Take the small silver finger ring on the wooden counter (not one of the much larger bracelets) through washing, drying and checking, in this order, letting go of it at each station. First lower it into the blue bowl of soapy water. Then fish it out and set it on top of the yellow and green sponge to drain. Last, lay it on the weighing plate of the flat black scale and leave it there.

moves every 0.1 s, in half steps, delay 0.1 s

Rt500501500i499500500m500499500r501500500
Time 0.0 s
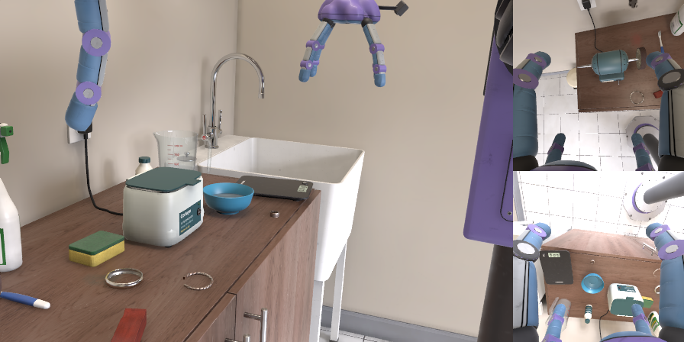C515 R553518543500600500416500446195t500390679i609500679m500609679r391500679 L444503348448585505475479594196t500610679i610500679m500390679r390500679

R495506503496502501500t500512500i488500500m500488500r512500500
R490514508487504503500
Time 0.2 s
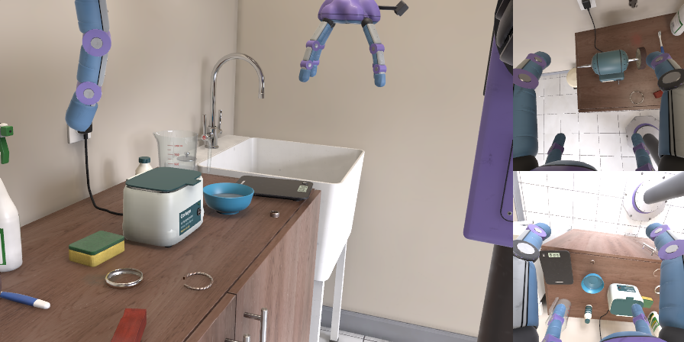C515 R553518543500600500416500446195t500391679i609500679m500609679r391500679 L444503348448585505475479594196t500610679i610500679m500390679r390500679

R480530516474510506500t500511500i489500500m500489500r511500500
R468546523461516509500t500506499i490500499m500490499r510500499
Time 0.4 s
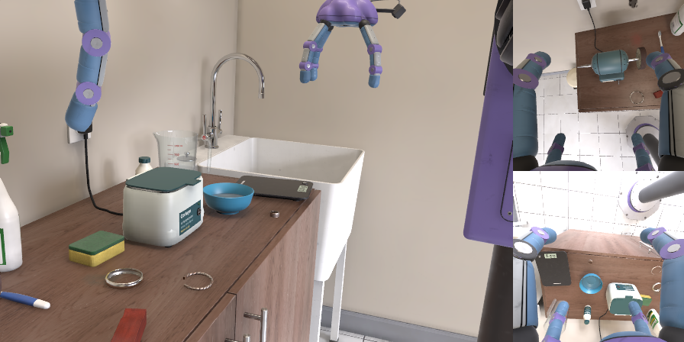C515 R552520544498600494415495448177t500401679i598500679m500598679r402500679 L444503348448585505475479594196t500610679i610500679m500390679r390500679

R458560529454522514500t500505500i489500500m500489500r511500500
R451568534448526519500t500505500i489500500m500489500r511500500
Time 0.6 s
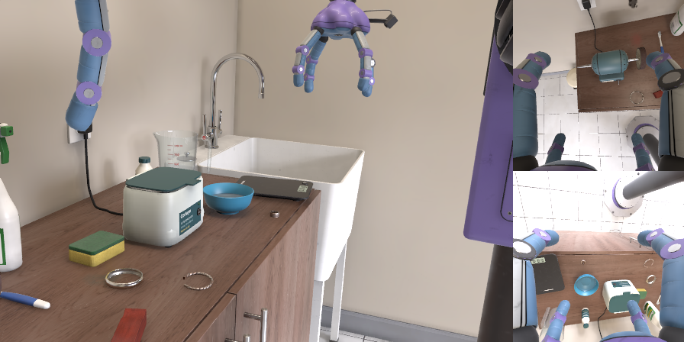C515 R548526546494597478412484456168t500405679i593500679m500593679r407500679 L444503348448585505475479594196t500610679i610500679m500390679r390500679

R450576538449532525500t500506500i488500500m500488500r512500500
R450580538451536528500t500508500i489500500m500489500r511500500
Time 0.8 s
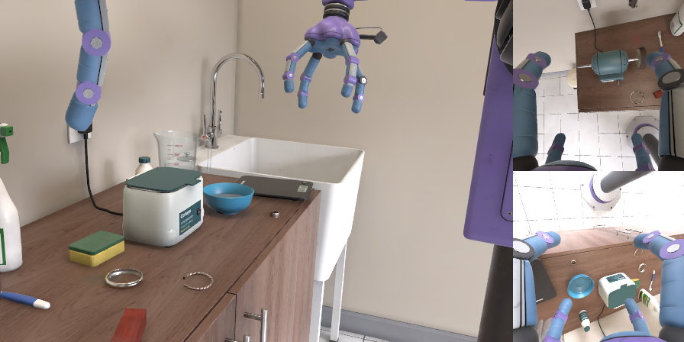C515 R542533549484591461410471469159t500408679i586500679m500586679r414500679 L444503348448585505475479594196t500610679i610500679m500390679r390500679

R455580535454536529500t500508500i489500500m500489500r511500500
R460578532458536529500t500509500i488500500m500488500r512500500
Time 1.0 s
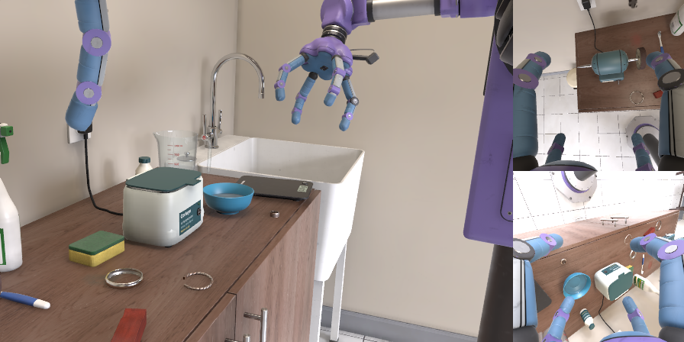C515 R537541552470580448410458487146t500413679i579500679m500579679r421500679 L444503349448585505475479594196t500610679i610500679m500390679r390500679

R466574525465536529500t500509500i488500500m500488500r512500500
R471564520469534526500t500509500i488500500m500488500r512500500
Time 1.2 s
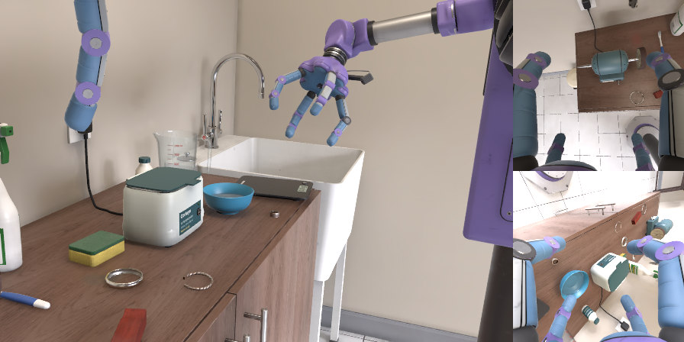C515 R533549555455568442414448506135t500418679i573500679m500573679r427500679 L444503348448585505475479594196t500610679i610500679m500390679r390500679

R474554515472532524500t500509500i488500500m500488500r512500500
R476550513474530523500t500509500i488500500m500488500r512500500
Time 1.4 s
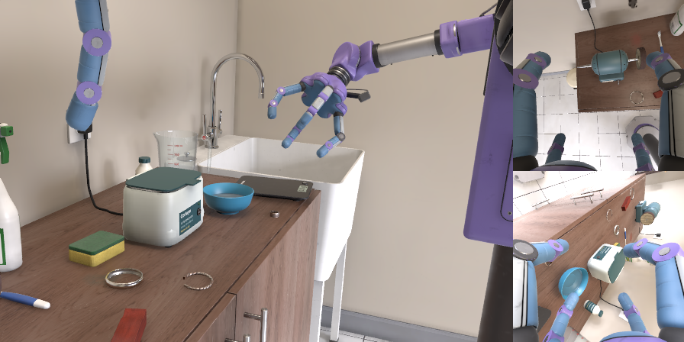C515 R530554556445560441419444518125t500423679i567500679m500567679r433500679 L444503349448585506475479594196t500610679i610500679m500390679r390500679

R477548511474532523500t500511500i488500500m500488500r512500500
R482546508476532523500t500512500i488500500m500488500r512500500
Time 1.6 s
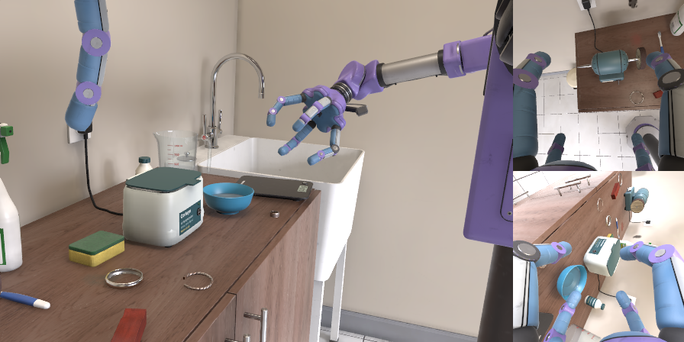C515 R527560558432546443429439535109t500430679i559500679m500559679r441500679 L444503349448585506475479594196t500610679i610500679m500390679r390500679

R487538505479530522500t500512500i487500500m500487500r513500500
R490528506482526516500t500512500i487500500m500487500r513500500
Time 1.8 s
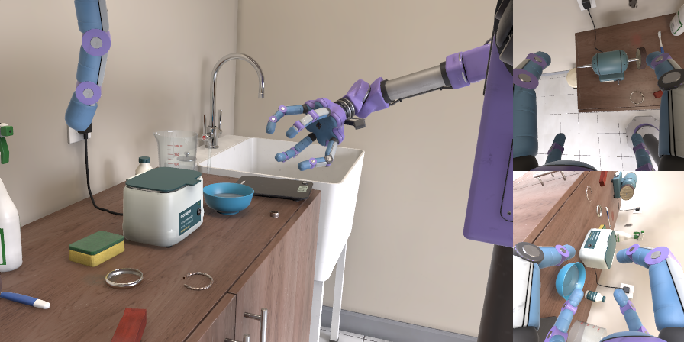C515 R525564558423535447438438548095t500437679i552500679m500552679r448500679 L444503348448585505475479594196t500610679i610500679m500390679r390500679

R493522505485524513500t500512500i487500500m500487500r513500500
R495520503487524513500t500512500i489500500m500489500r511500500
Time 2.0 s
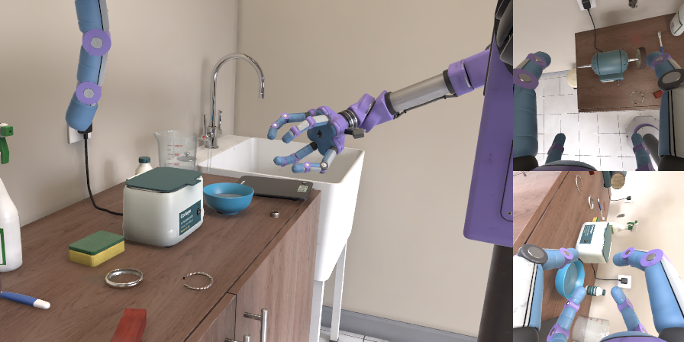C515 R524566559418529451445438556084t500443679i546500679m500546679r454500679 L444503349448585505475479594196t500610679i610500679m500390679r390500679

R495522503484526515500t500512500i494500500m500494500r506500500
R497526505477536519500t500512500i496500500m500496500r504500500
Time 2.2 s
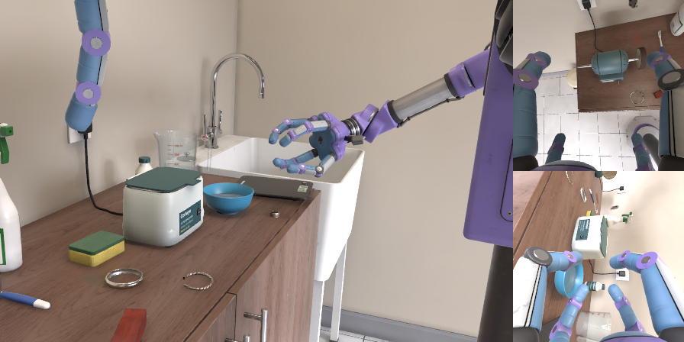C515 R524568560411521459455439565066t500452679i538500679m500538679r462500679 L444503348448585505475479594196t500610679i610500679m500390679r390500679

R499528506470546522500t500503500i497500499m500497499r503500499
R501526506467548519500t500506498i488500496m500488496r512500496
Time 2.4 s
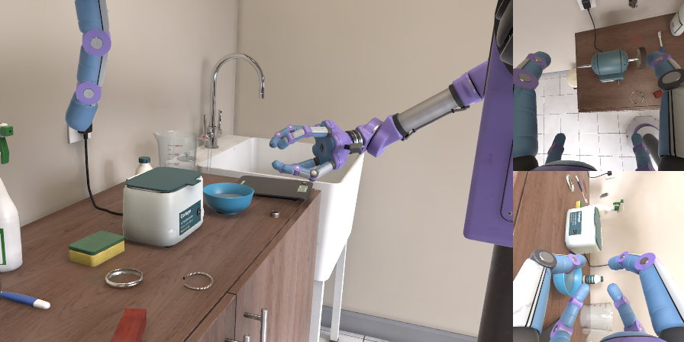C515 R523570561405510470470443576057t500460679i536500679m500536679r464500679 L444503349448585505475479594196t500610679i610500679m500390679r390500679

R503522505467546517500t500505500i499500500m500499500r501500500
R505520503468544515500t500507498i493500497m500493497r507500497
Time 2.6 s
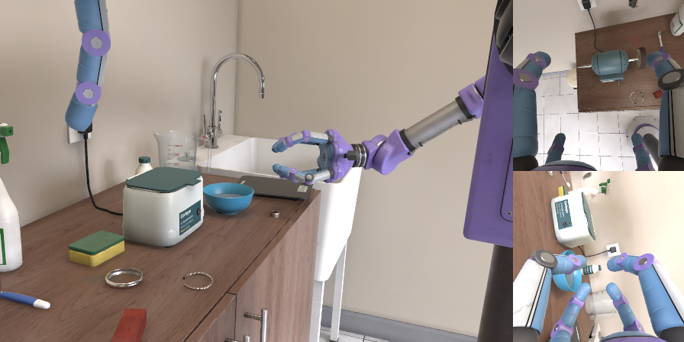C515 R523573562401501486487451586050t500461678i531500677m500531677r469500677 L444503348448585505475479594196t500610679i610500679m500390679r390500679

R507518504466546513500t500500501i505500502m500505502r495500502
R508514502464546512500t500501500i504500501r496500501
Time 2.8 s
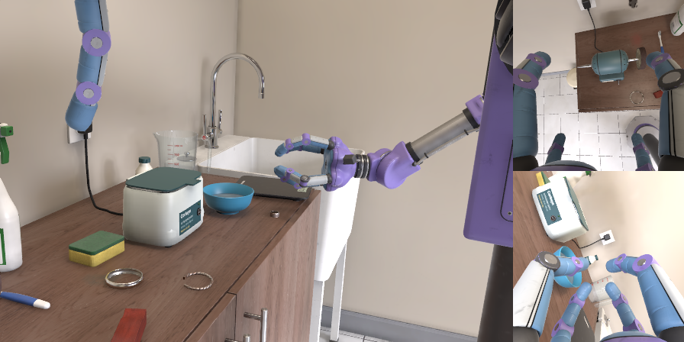C515 R524574563400495502504462592045t500465678i530500677m500530677r470500677 L444503349448585505475479594196t500610679i610500679m500390679r390500679

R509512498460546511500t500500501
R509508496458546511500
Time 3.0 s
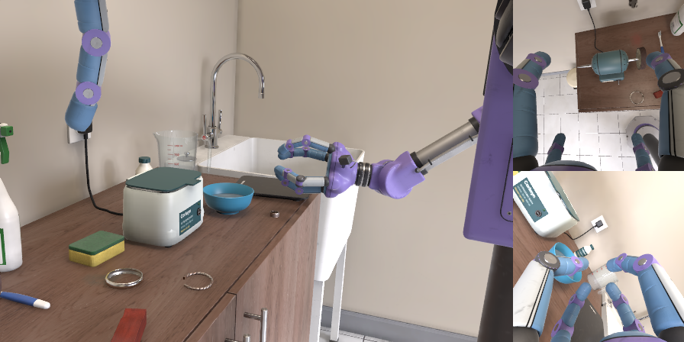C515 R525576564402492519521475595049t500464678i533500678m500533679r467500678 L444503348448585505475479594196t500610679i610500679m500390679r390500679

R509506496457544511500
R507502495454544512500
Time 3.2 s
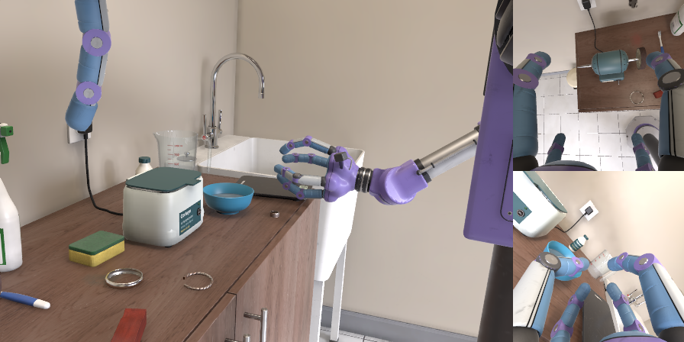C515 R526577564407493536537491592049t500465679i534500679m500534679r466500679 L444503348448585505475479594196t500610679i610500679m500390679r390500679

R503500495452544512500
R501498494451542509500
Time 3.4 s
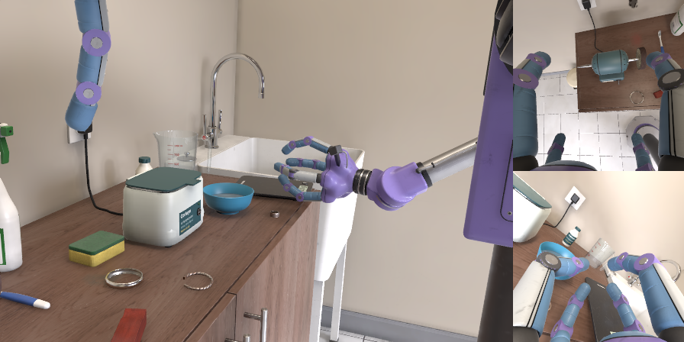C515 R527577564414496552551508585049t500465679i534500679m500534679r466500679 L444503348448585505475479594196t500610679i610500679m500390679r390500679

R501498494449540509500
R501502496447540508500
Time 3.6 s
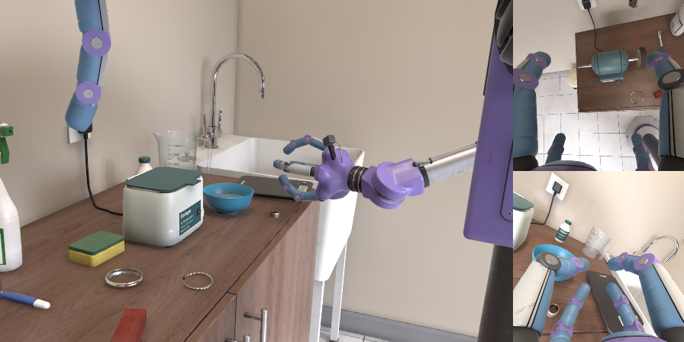C515 R527577564423504564563525574049t500465679i534500679m500534679r466500679 L444503348448585505475479594196t500610679i610500679m500390679r390500679

R497504497447540506500
R492506498446538504500
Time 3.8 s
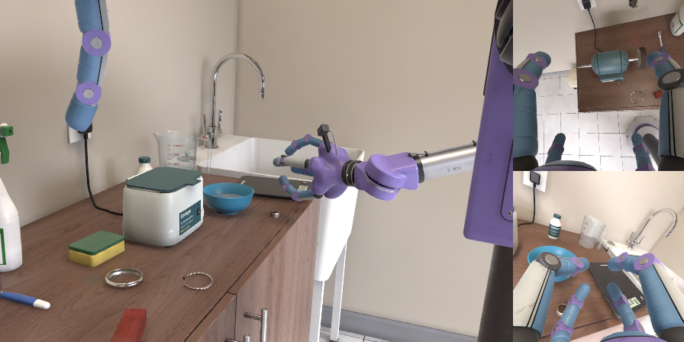C515 R528577564430512571569536562049t500465679i534500679m500534679r466500679 L444503348448585505475479594196t500610679i610500679m500390679r390500679

R490510500446538502500
R489514502445538500500
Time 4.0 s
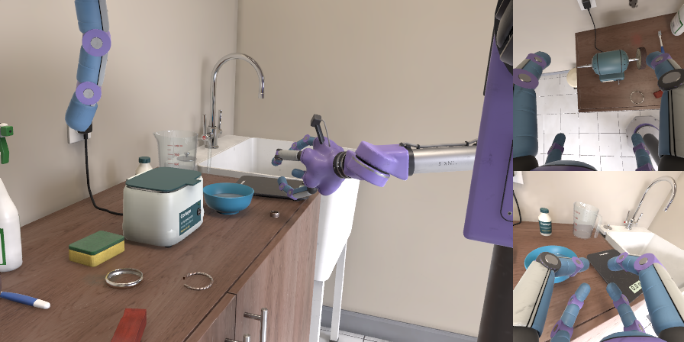C515 R527579564443529577577550539049t500465679i535500679m500534679r466500679 L444503348448585505475479594196t500610679i610500679m500390679r390500679

R485518501445536498500
R483520502446536496500
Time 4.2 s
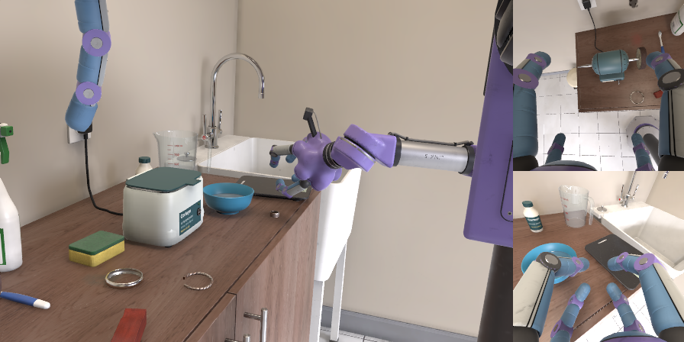C515 R526581565454544577581556517049t500465679i535500679m500534679r466500679 L444503348448585505475479594196t500610679i610500679m500390679r390500679

R485520505446538494500
R485520505446538492500
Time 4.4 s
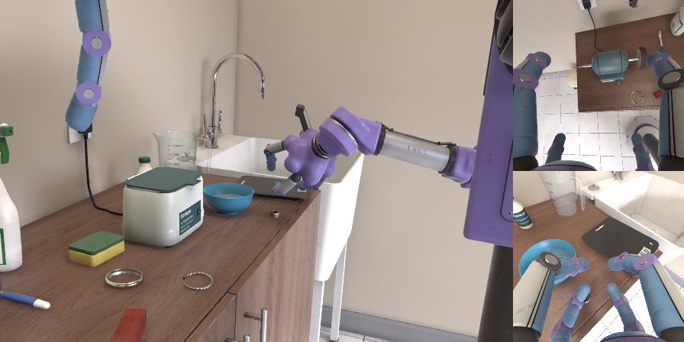C515 R525584565464560572583556495049t500465679i535500679m500534679r465500679 L444503348448585505475479594196t500610679i610500679m500390679r390500679

R485518505449540490500
R487516505453544491500
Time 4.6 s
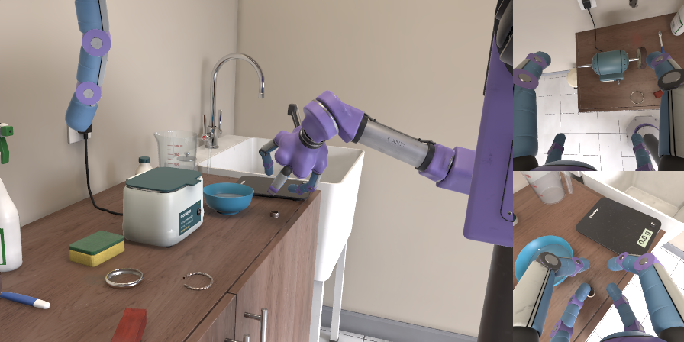C515 R524586565475574563582550473049t500465679i535500679m500534679r466500679 L444503348448585505475479594196t500610679i610500679m500390679r390500679

R487514503457546490500
R491512504463542490500
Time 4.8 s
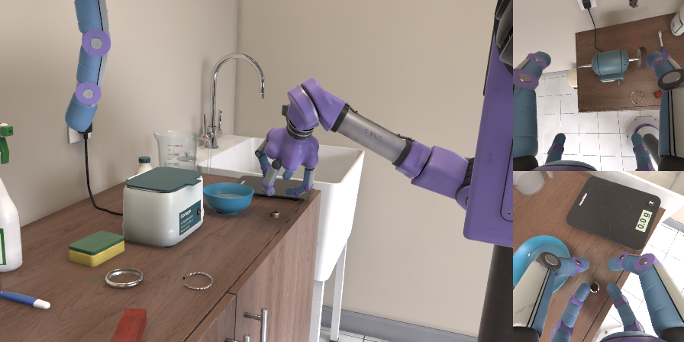C515 R523588564486584552578542453049t500465679i535500679m500534679r465500679 L444503348448585505475479594196t500610679i610500679m500390679r390500679

R493508505473536492500
R497508505481530492500
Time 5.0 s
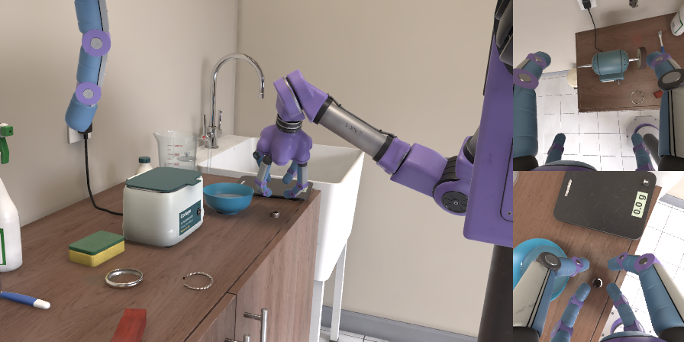C515 R522590564496591542571532437049t500465679i535500679m500534679r465500679 L444503348448585505475479594196t500610679i610500679m500390679r390500679

R497506503487522493500
R498504502493514496500
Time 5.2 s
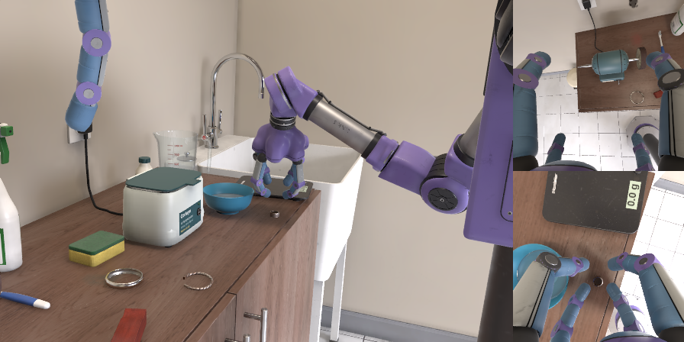C515 R521590564502593536565526429049t500465679i535500679m500534679r465500679 L444503348448585505475479594196t500610679i610500679m500390679r390500679

hold
hold
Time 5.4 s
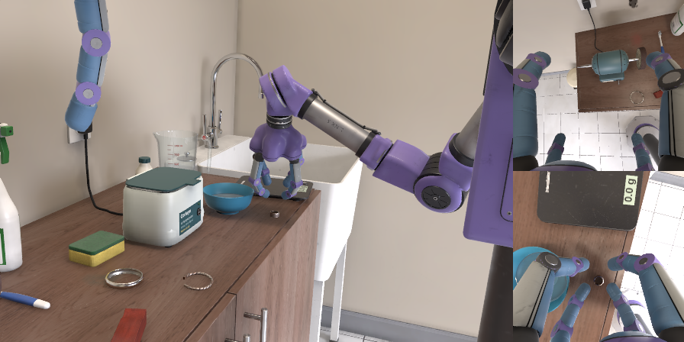C515 R521591564504594534562524426049t500465679i535500679m500534679r465500679 L444503348448585505475479594196t500610679i610500679m500390679r390500679

hold
R500514500
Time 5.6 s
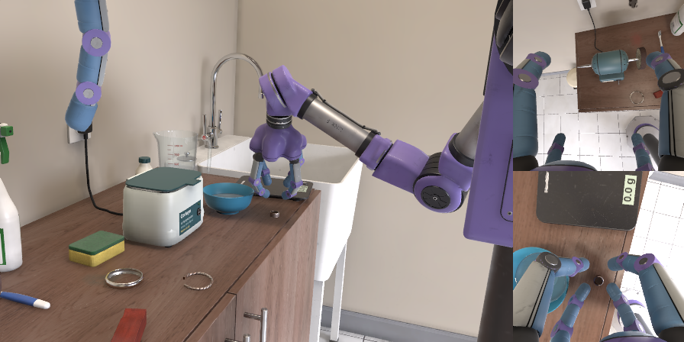C515 R521591564504594534562524426049t500465679i535500679m500534679r465500679 L444503348448585505475479594196t500610679i610500679m500390679r390500679

R500528498
R501538496
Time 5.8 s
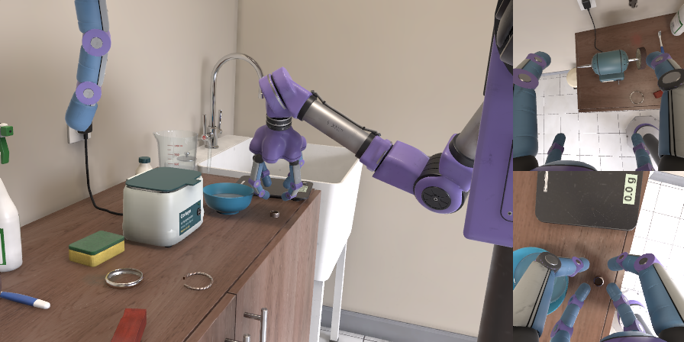C515 R521592564504594534562524426049t500465679i535500679m500534679r465500679 L444503348448585505475479594196t500610679i610500679m500390679r390500679

R501538496
R500534498
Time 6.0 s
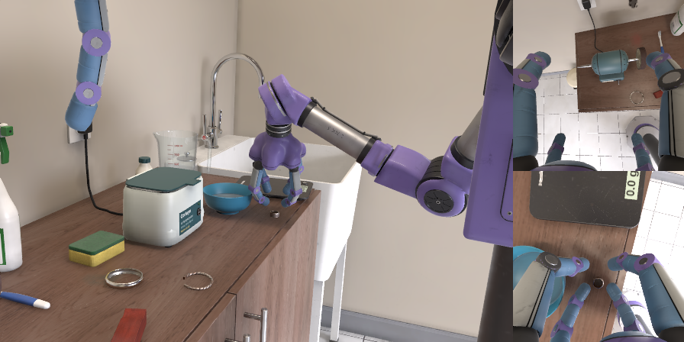C515 R521597564504594534562524426049t500465679i535500679m500534679r465500679 L444503348448585505475479594196t500610679i610500679m500390679r390500679

R500530498
R500524500
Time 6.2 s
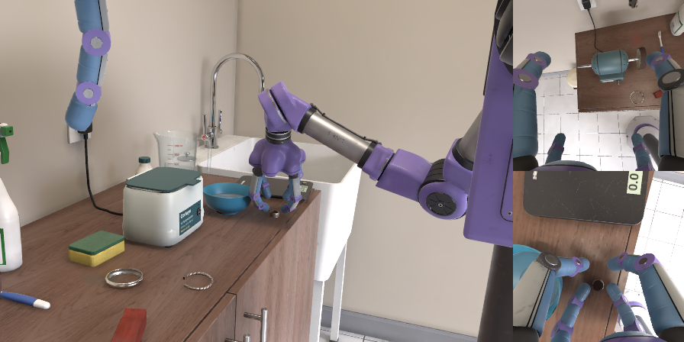C515 R521600564504594534562524426049t500465679i535500679m500534679r465500679 L444503348448585505475479594196t500610679i610500679m500390679r390500679

R500520500
R500514500
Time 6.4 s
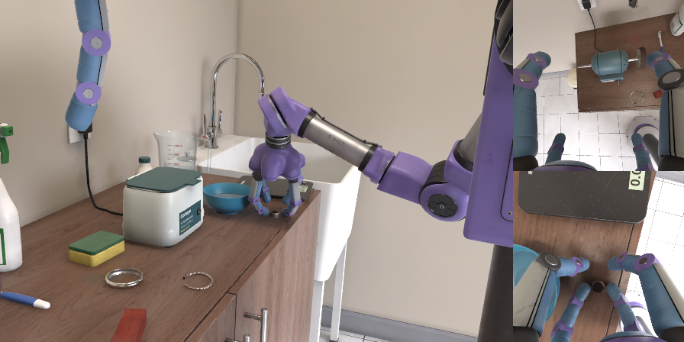C515 R521602564504594534562524426049t500465679i535500679m500534679r466500678 L444503348448585505475479594196t500610679i610500679m500390679r390500679

hold
Rm498502501r498501501
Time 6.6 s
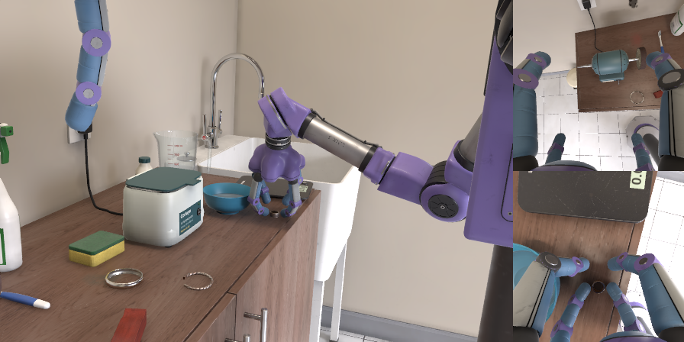C515 R521603563504594534562524426048t500465679i535500679m502533678r467499678 L444503348448585505475479594196t500610679i610500679m500390679r390500679

Rm498503501r497501502
Rt500506500i494500500m498497501r503501501
R501508496t500512500i488500500m498490501r509501501
R501508494t500512500i488500500r510501501
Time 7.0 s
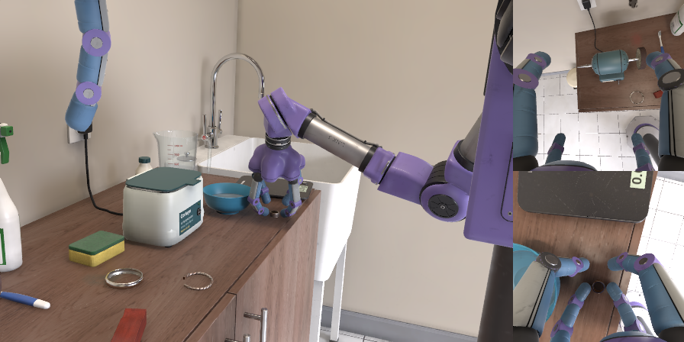C515 R521603563504594534562524426047t500466679i534500679m502532678r468499678 L444503348448585505475479594196t500610679i610500679m500390679r390500679

R501508494i489500500m499491501r510501501
Rt500499499i499500498m498500499r500502499
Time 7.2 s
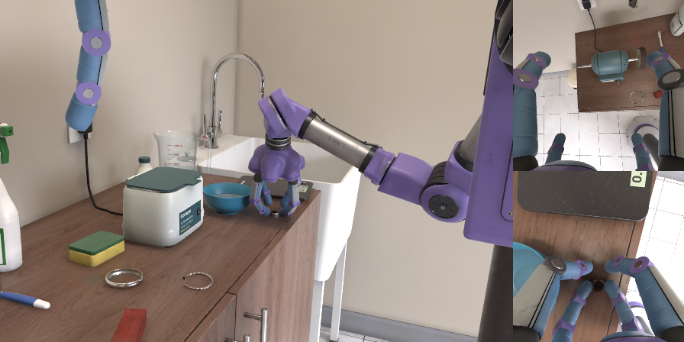C515 R521603563504594534562524426031t500475679i526500679m502526679r473498679 L444503348448585505475479594196t500610679i610500679m500390679r390500679

Rt500498498i500500497m497499497r500503497
Rr500503497
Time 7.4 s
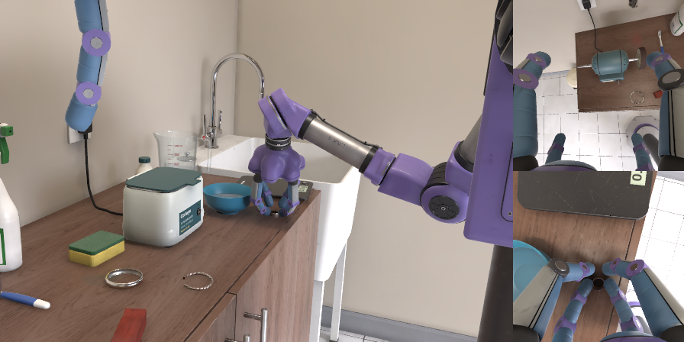C515 R521603562504594534562524426027t500477679i522500679m503524679r476497679 L444503348448585505475479594196t500610679i610500679m500390679r390500679

hold
hold
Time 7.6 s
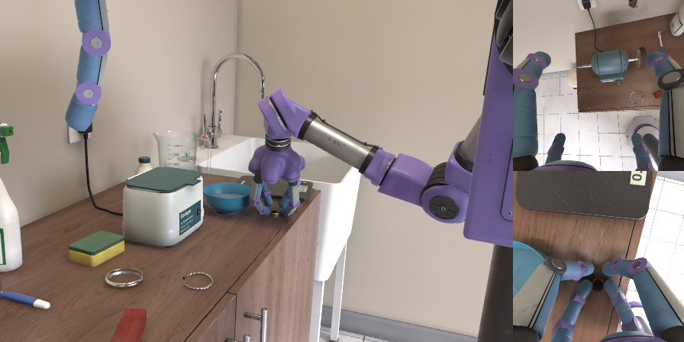C515 R521603562504594534562524426030t500475677i523500677m503525677r474497677 L444503348448585505475479594196t500610679i610500679m500390679r390500679

hold
hold
R500486500
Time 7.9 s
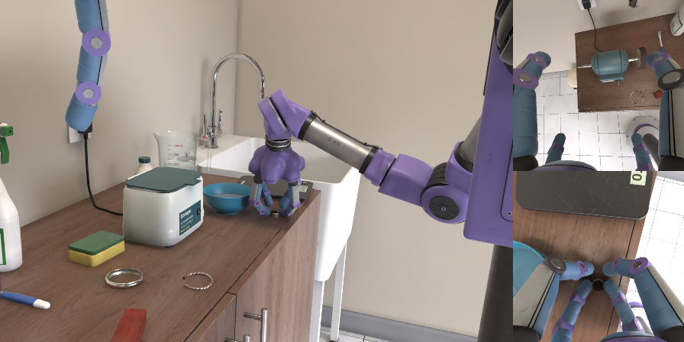C515 R521603562504594534562524426030t500475677i523500676m503525677r474497677 L444503348448585505475479594196t500610679i610500679m500390679r390500679

R500466500
R500440500
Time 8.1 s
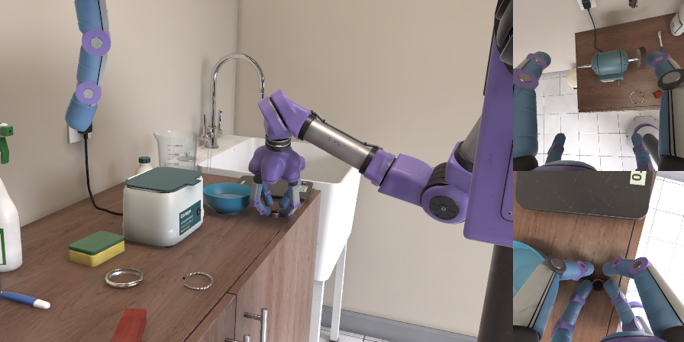C515 R521603562504594534562524426030t500475677i523500676m502525677r474498677 L444503348448585505475479594196t500610679i610500679m500390679r390500679

R498424500
R487424503500496500500
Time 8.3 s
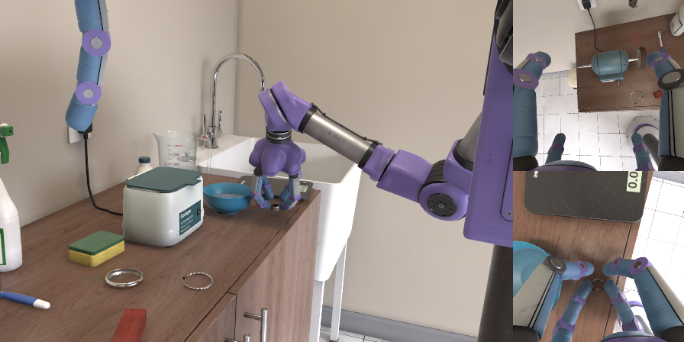C515 R521597562504594534562525426031t500475677i523500676m502526677r474498677 L444503348448585505475479594196t500610679i610500679m500390679r390500679

R476434505498492500500
R474456504498482498500
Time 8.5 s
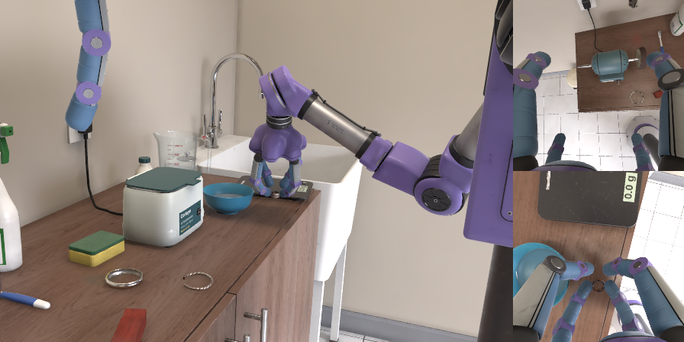C515 R520589562503594535563525427031t500475677i523500676m502526677r474498677 L444503348448585505475479594196t500610679i610500679m500390679r390500679

R476476505500472498500
R476490505500466500500
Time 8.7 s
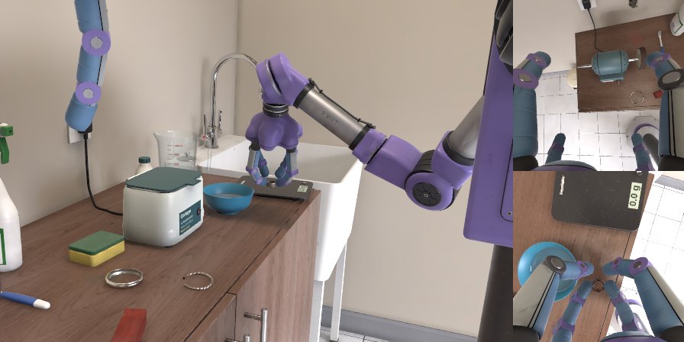C515 R517583563502594534567524430031t500475677i523500676m502526677r474498677 L444503348448585505475479594196t500610679i610500679m500390679r390500679

R472494506500464500500
R468496505498464500500
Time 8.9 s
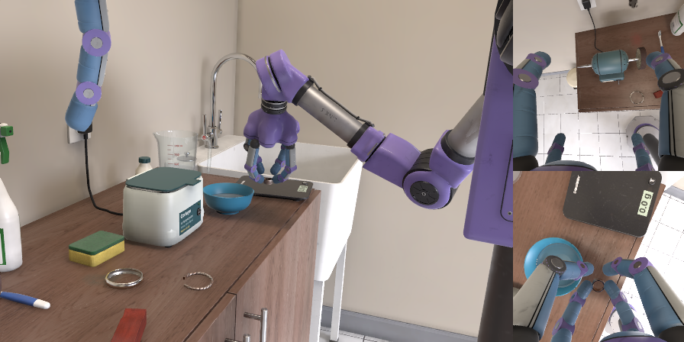C515 R515582563498594534576524439031t500475677i523500676m502526677r474498677 L444503348448585505475479594196t500610679i610500679m500390679r390500679

R464498504498464502500
R464498506500464502500
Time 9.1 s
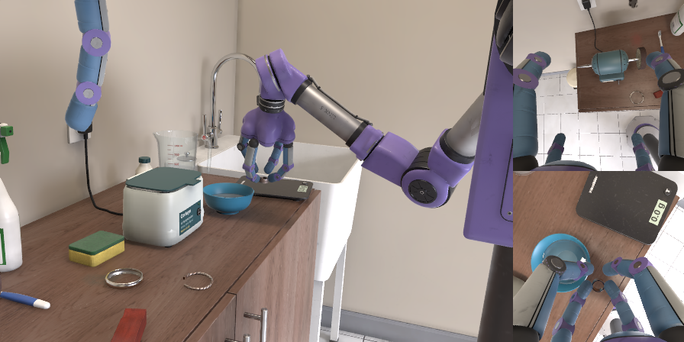C515 R512582564495594533582523447031t500475677i523500676m502526677r474498677 L444503348448585505475479594196t500610679i610500679m500390679r390500679

R466500506500464502500
R464500506500464502500
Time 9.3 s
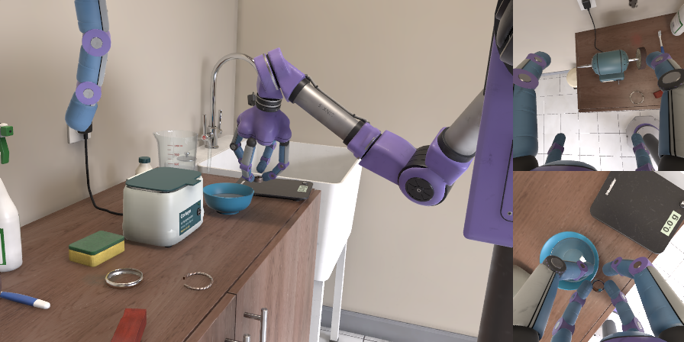C515 R508582564491594531588523458031t500475677i523500676m502526677r474498677 L444503348448585505475479594196t500610679i610500679m500390679r390500679

R466500506500464500500
R468500505500464500500
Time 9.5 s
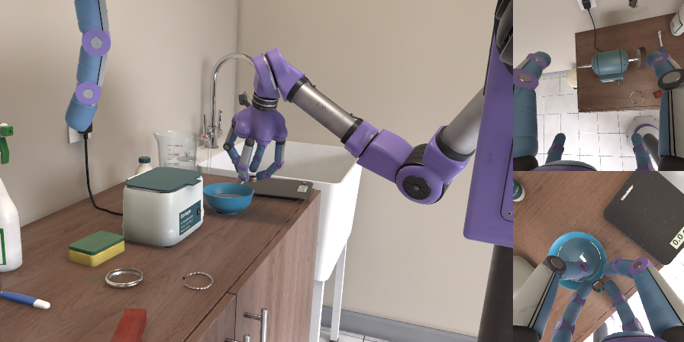C515 R503582565485595529594523473031t500475677i523500676m502526677r474498677 L444503348448585505475479594196t500610679i610500679m500390679r390500679

R470502505500466502500
R466504506500470502500
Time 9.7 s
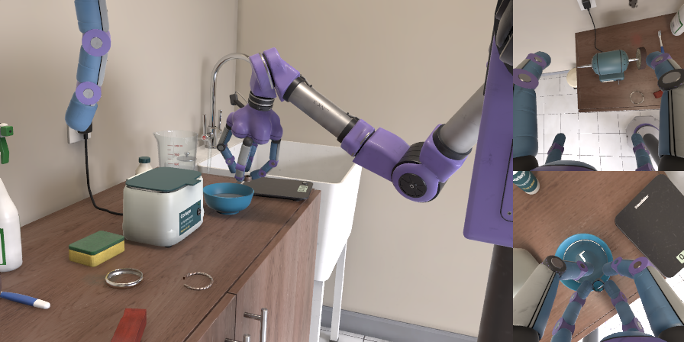C515 R500582566482595527597522486031t500475677i523500676m502526677r473498677 L444503348448585505475479594196t500610679i610500679m500390679r390500679

R457510507500476502500
R457512507500482502500
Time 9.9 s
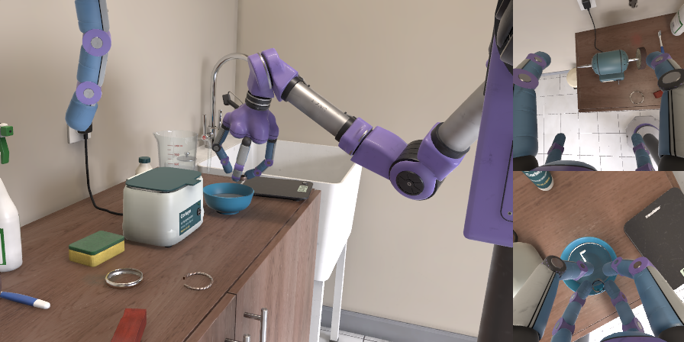C515 R496582566479595524597522497031t500475677i523500676m502526677r473498677 L444503349448585505475479594196t500610679i610500679m500390679r390500679

R466512506500488500500
R481508504502494500500r502502499
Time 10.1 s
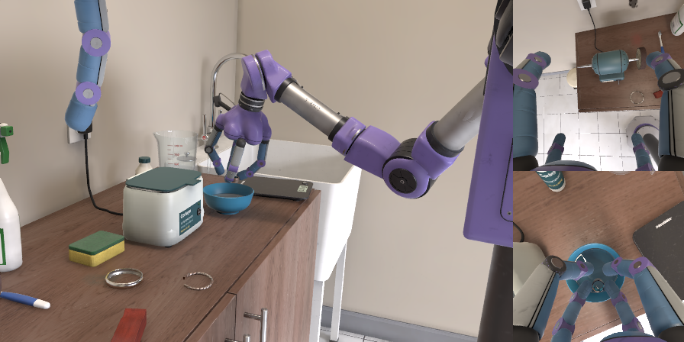C515 R491584567477595522597523504031t500475677i523500676m502526677r473498677 L444503348448585505475479594196t500610679i610500679m500390679r390500679

hold
hold
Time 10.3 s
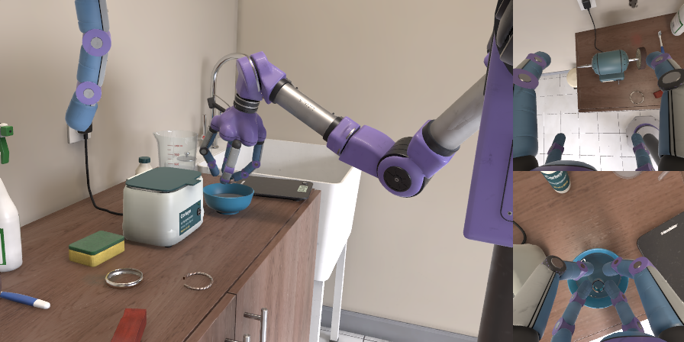C515 R489585567477595522597522507031t500475677i523500676m502526677r473498677 L444503348448585505475479594196t500610679i610500679m500390679r390500679

hold
hold
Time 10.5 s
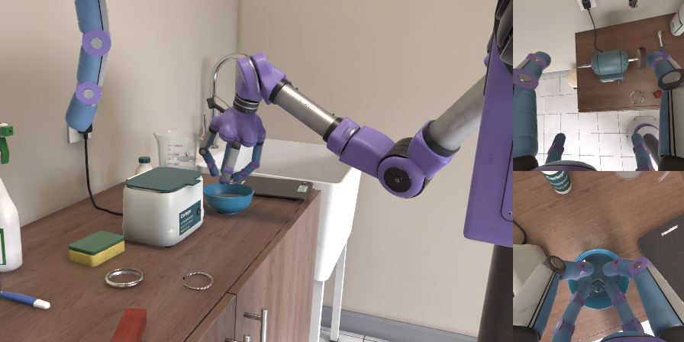C515 R489585567476595522597523507031t500475677i523500676m502526677r473498677 L444503348448585505475479594196t500610679i610500679m500390679r390500679

hold
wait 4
R498512502
